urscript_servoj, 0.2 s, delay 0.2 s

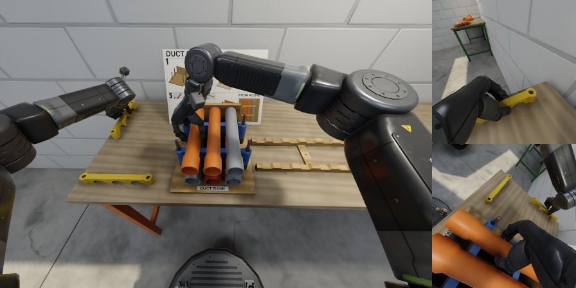R joints 111 7 -89 76 107 -75 -22, 497 80 112, 1 -27 -96, 0 96 -27, 36, tips 16 22 124, 24 72 125, 7 72 125, -10 43 55, -22 42 50. L joints 104 40 -107 61 53 -73 131, 723 435 36, 48 -1 -88, -2 -100 0, 13, tips 15 -34 126, 21 -62 127, 3 -61 126, -10 -40 66, -21 -39 60. Torso joints 173. Base. Head 1 39. Camera 168 3 450, 66 1 -76, 1 -100 0
servoj([1.9287, 0.1262, -1.5548, 1.3289, 1.8601, -1.3004, -0.3760]) # right
rq_move(160) # right
set_thumb([0.016, 0.022, 0.124]) # right
set_index([0.024, 0.072, 0.125]) # right
set_middle([0.007, 0.072, 0.125]) # right
set_ring([-0.010, 0.043, 0.055]) # right
set_little([-0.022, 0.042, 0.050]) # right
servoj([1.8231, 0.6898, -1.8708, 1.0727, 0.9253, -1.2681, 2.2879]) # left
rq_move(221) # left
set_thumb([0.015, -0.034, 0.126]) # left
set_index([0.021, -0.062, 0.127]) # left
set_middle([0.003, -0.061, 0.126]) # left
set_ring([-0.010, -0.040, 0.066]) # left
set_little([-0.021, -0.039, 0.060]) # left
set_torso([0.173])
set_base([0.000, 0.000, 0.0000])
set_head([0.0148, 0.6754])

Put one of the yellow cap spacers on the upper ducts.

servoj([1.9539, 0.1267, -1.5363, 1.3144, 1.8791, -1.3296, -0.3828]) # right
rq_move(144) # right
set_thumb([0.015, 0.018, 0.125]) # right
set_index([0.024, 0.076, 0.125]) # right
set_middle([0.007, 0.076, 0.125]) # right
set_ring([-0.010, 0.043, 0.056]) # right
set_little([-0.021, 0.041, 0.051]) # right
servoj([1.9894, 0.7540, -1.8340, 1.1967, 0.9869, -1.3326, 2.1183]) # left
rq_move(254) # left
set_thumb([0.014, -0.051, 0.121]) # left
set_index([0.020, -0.054, 0.125]) # left
set_middle([0.004, -0.052, 0.123]) # left
set_base([0.000, 0.000, 0.0001])
set_head([0.0129, 0.6731])
